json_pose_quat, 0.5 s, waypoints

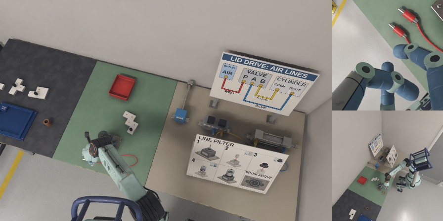R 291 530 125, -12 46 -88, 19 -86 -48, 26, tips 0 29 102, 15 8 146, -15 9 147. Base. Camera 134 66 1408, 37 11 -92, 28 -96 0
{"arm": {"position": [0.291, 0.530, 0.125], "rotation": [0.245, -0.963, -0.109, 0.033], "gripper": 0.026, "thumb": [0.000, 0.029, 0.102], "index": [0.015, 0.008, 0.146], "middle": [-0.015, 0.009, 0.147]}, "base": [0.000, 0.000, 0.000]}

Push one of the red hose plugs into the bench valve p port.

{"arm": {"position": [0.296, 0.535, 0.094], "rotation": [0.213, -0.971, -0.108, 0.023], "gripper": 0.025, "thumb": [0.000, 0.028, 0.102]}}
